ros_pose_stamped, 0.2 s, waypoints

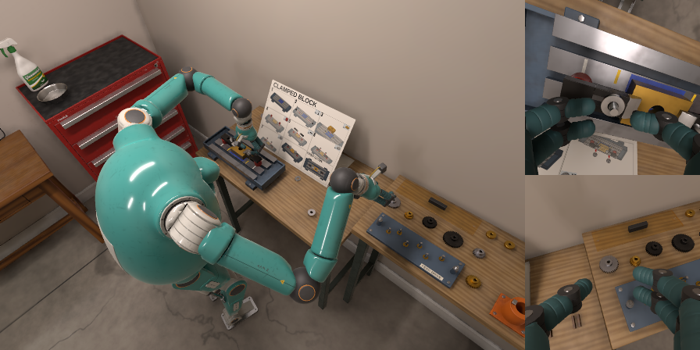R 564 -391 230, 69 -6 -72, -9 -100 0, 41, tips 0 -30 145, 12 29 146, -12 29 147. L 383 126 115, 0 6 -100, -44 90 5, 31, tips 0 25 129, 12 -24 130, -12 -23 130. Base. Camera 5 -710 1066, 28 56 -78, 82 -56 -11
right_pose: {position: {x: 0.5635, y: -0.3909, z: 0.2303}, orientation: {x: 0.926, y: -0.044, z: 0.376, w: 0.015}}
right_gripper: {position: 0.0414}
right_thumb: {thumb_x: 0.0000, thumb_y: -0.0297, thumb_z: 0.1455}
right_index: {index_x: 0.0115, index_y: 0.0287, index_z: 0.1462}
right_middle: {middle_x: -0.0115, middle_y: 0.0291, middle_z: 0.1470}
left_pose: {position: {x: 0.3830, y: 0.1258, z: 0.1152}, orientation: {x: -0.226, y: 0.974, z: 0.029, w: 0.008}}
left_gripper: {position: 0.0312}
left_thumb: {thumb_x: 0.0000, thumb_y: 0.0248, thumb_z: 0.1295}
left_index: {index_x: 0.0115, index_y: -0.0235, index_z: 0.1304}
left_middle: {middle_x: -0.0115, middle_y: -0.0234, middle_z: 0.1304}
base: {forward: 0.0000, left: 0.0000, turn_left: 0.000}

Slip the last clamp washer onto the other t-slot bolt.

right_pose: {position: {x: 0.5635, y: -0.3910, z: 0.2302}, orientation: {x: 0.926, y: -0.044, z: 0.376, w: 0.015}}
right_gripper: {position: 0.0420}
right_thumb: {thumb_x: 0.0000, thumb_y: -0.0306, thumb_z: 0.1454}
right_index: {index_x: 0.0115, index_y: 0.0288, index_z: 0.1461}
right_middle: {middle_x: -0.0115, middle_y: 0.0290, middle_z: 0.1471}
left_pose: {position: {x: 0.3921, y: 0.1121, z: 0.1392}, orientation: {x: -0.204, y: 0.978, z: 0.029, w: 0.004}}
left_gripper: {position: 0.0360}
left_thumb: {thumb_x: 0.0000, thumb_y: 0.0273, thumb_z: 0.1295}
left_index: {index_x: 0.0115, index_y: -0.0260, index_z: 0.1304}
left_middle: {middle_x: -0.0115, middle_y: -0.0258, middle_z: 0.1304}
base: {forward: -0.0001, left: -0.0001, turn_left: 0.000}
